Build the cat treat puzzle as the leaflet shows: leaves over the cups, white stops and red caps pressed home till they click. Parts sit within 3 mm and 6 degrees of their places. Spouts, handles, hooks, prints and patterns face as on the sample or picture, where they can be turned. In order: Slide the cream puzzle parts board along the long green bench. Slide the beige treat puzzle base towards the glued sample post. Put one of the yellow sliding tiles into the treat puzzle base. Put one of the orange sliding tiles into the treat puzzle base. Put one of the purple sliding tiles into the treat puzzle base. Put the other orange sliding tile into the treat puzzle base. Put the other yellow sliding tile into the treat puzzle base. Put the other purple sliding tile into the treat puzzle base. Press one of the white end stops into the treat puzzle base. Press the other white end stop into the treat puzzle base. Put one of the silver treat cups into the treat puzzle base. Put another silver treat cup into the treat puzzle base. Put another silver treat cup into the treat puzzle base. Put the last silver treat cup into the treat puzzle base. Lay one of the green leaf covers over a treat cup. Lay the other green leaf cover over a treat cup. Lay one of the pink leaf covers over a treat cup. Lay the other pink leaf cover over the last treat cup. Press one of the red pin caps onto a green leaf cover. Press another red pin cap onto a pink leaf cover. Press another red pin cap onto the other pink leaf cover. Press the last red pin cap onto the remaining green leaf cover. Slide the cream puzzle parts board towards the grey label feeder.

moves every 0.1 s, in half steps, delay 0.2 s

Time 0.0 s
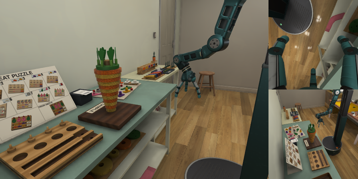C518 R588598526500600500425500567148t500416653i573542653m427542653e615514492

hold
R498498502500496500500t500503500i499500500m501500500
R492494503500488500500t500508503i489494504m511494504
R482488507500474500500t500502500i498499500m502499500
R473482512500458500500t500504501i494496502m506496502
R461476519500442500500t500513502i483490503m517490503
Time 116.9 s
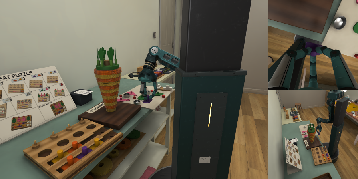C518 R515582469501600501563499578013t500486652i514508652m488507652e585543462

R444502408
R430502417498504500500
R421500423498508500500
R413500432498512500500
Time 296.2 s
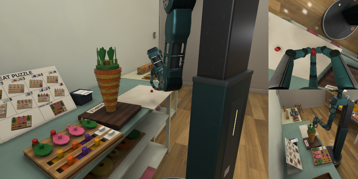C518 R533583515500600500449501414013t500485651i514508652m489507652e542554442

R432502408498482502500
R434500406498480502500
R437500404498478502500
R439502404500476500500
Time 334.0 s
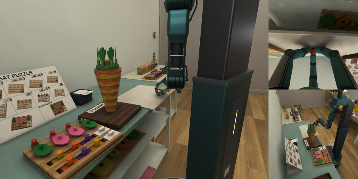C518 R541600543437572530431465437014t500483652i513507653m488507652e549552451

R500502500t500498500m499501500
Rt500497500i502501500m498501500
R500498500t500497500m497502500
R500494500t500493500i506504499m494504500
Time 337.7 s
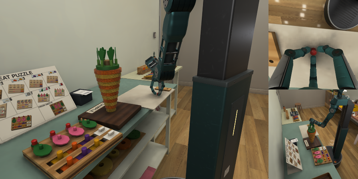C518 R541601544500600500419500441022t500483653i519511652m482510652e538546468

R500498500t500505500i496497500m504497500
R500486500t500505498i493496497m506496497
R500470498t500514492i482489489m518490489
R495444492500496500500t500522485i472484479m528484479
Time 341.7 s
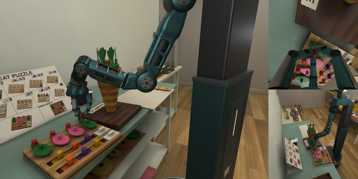C518 R433586435501600500581499442011t500491650i515509652m487508651e510547431

Ri468486477m532487477
R500502500i468486476m532487476
R496508502i468486476m532487476
R492512505i468486476m532487476
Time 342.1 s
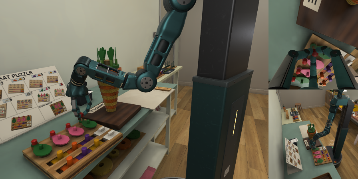C518 R433586435500600500581500441011t500491651i515509652m487508651e510547431

R494512504i467486477m532487477
R498510502i467486477m532487477
R500508502i467486476m532487476
R500508500t500515491i467486476m532487476
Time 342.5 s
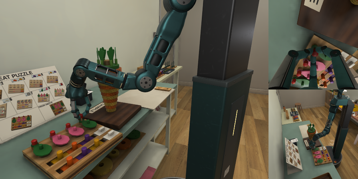C518 R432589436500600500581500441011t500491651i515509652m487508651e510547431

R500506500i467486476m532487476
R500506500i467486476m532487476
R500506500i467486476m532488476
R500508500i467486476m532488477
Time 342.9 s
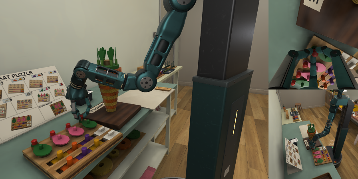C518 R432590436500600500581500441011t500491651i515509652m487508651e510547431

Ri467486476m532488477
Ri467487476m532488477
Rt500515492i467487476m532488477
Ri467487476m532488477
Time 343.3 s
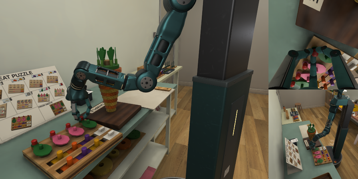C518 R432591436500600500581500441011t500491651i515509652m487508651e511547431

R498502500i467487476m532488477
R500508500i467487476m532488477
R500514500i467487476m533488477
R500522500t500514492i467487476m533488477
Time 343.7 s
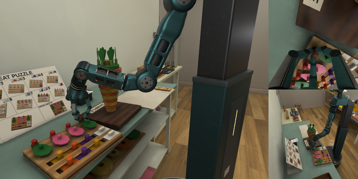C518 R432592436500600500581500441011t500491651i515509652m487508651e511547431

R500528500i467487476m532488477
R500534500i467487477m532489477
R500540500t500520487i471483480m528484480
R500542500
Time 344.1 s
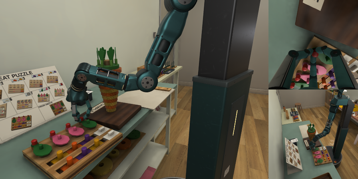C518 R432593436499600500581501441010t500492650i515509650m487508650e511547431

hold
R502532498
R502520498
R502510498
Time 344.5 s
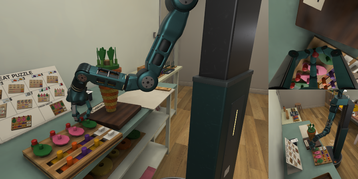C518 R432593436499600500581501441010t500493650i515509650m487507650e510547431

R502502498
R502500498
hold
hold
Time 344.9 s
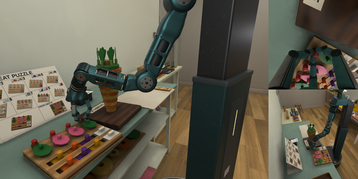C518 R431593436500600500581500441010t500493650i515509651m487508651e510547431

R502502498t500510494i484491491m515491491
R502504498t500501500i499500500m501500500
R502502498t500499500i501500500m499500500
R502498498t500499500i501500500m499501500
R502488498t500499499i501501500
R504474496t500498499i502501500m499501500
R517454483t500487500i508505500m492505500
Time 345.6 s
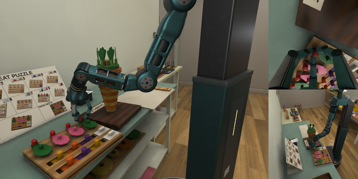C518 R432592436500600500581500441016t500489651i517510651m485509651e511547431

R538446467t500478501i514508501m486508501
R561462448t500477502i516509501m483510501
R580482436t500480501i517510501m483510501
R594494440500504498500t500483500i516509500m483510500
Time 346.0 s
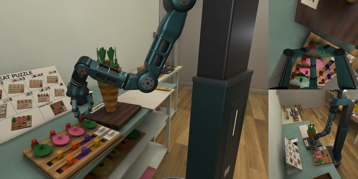C518 R437583431499600500581501441042t500472652i527516652m475514652e514548429

R603494455500508498500t500483500i516510500m484510500
R609496479500514500500t500483500i516509500m484509500
R610496503500520500500t500482500i516510500m484509500
R608496527498528498500t500482500i516509500m484509500
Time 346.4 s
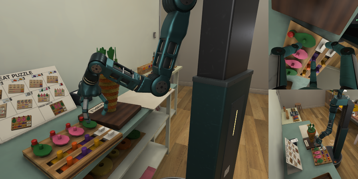C518 R456581420499600500579501438088t500449652i547527653m455526653e530553429

R601496547498536498500t500484500i516509499m484509499
R593498564500542498500t500486500i514508499m486508499
R585498576500546498500t500490500i508504499m492504499
R578496585500552498500t500493500i502501500m497502500
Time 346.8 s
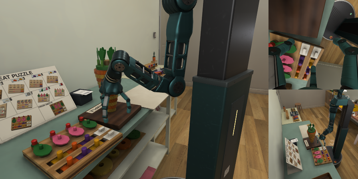C518 R478580427499600499564500423133t500427653i567539653m435537653e546554434

R570496591502558498500i498499500
R561496596502560498500t500499500
R555496599502562498500t500501500
R549496603502560498500
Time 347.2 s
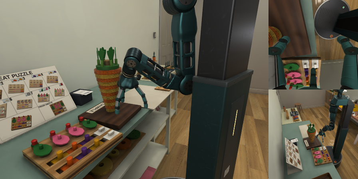C518 R494579444499600499531500405146t500418653i571541652m430541652e558553435

R545496605502556498500
R539494610502548498500
R531494610502538500500
R526492615502522500500
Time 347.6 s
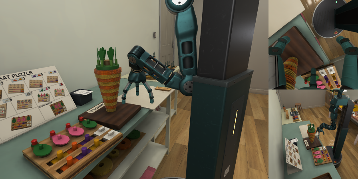C518 R504578465500600499490499401145t500419653i570540652m430541652e555553429

R522490613
R517490607502494498500
R512490595502486498500
R509492572504486500500
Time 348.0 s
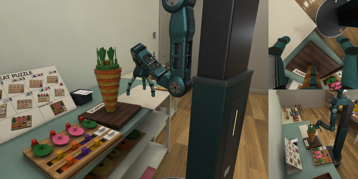C518 R509577488499600499476499403145t500419653i570540652m430541652e544554433

R505494546504490500500
R501496522
hold
hold
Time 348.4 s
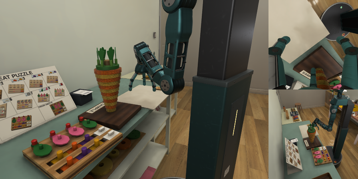C518 R511575501500600500485500401145t500419653i570540652m430541652e541554439

hold
hold
hold
B500500496
B499500489
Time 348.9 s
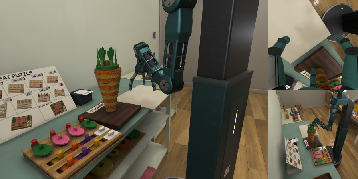C518 R511575501500600500485500401145t500419653i570540652m430541652e541554439

B499500480
R502500500 B498500471
B498500463
B497500455
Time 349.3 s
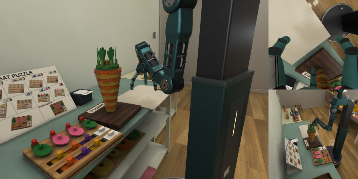C518 R515575503500600500480500402145t500419653i570540652m430541652e542554439

R502500500 B496500449
B496500442
B496500436
B495500430
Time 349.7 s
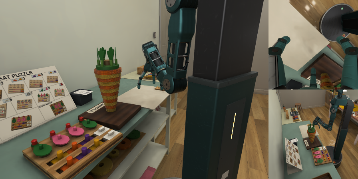C518 R529575507500600500466500406145t500419653i570540652m430541652e546554440

R500500502 B495500426
B495500422
B495500418
B494500415
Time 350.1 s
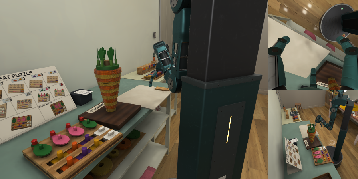C518 R549575509500600500447500415145t500419653i570540652m430541652e552554440

B494500414
B494500412
B494500412
B494500413
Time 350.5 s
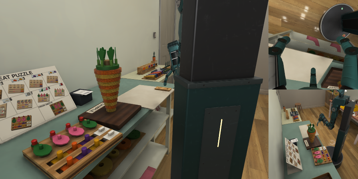C518 R573575507500600500428500431145t500419653i570540652m430541652e559554439

B494500414
B494500416
B494500419
B494500423
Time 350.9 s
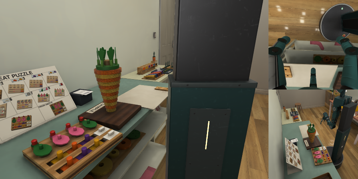C518 R596575498500600500413500450145t500419653i570540652m430541652e565554436

B495500427
B496500433
B496500440
B496500446
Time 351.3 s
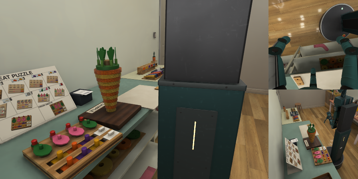C518 R613575487500600500405500470145t500419653i570540652m430541652e570554433

B496500453
B497500461
R498500500 B498500469
B498500477
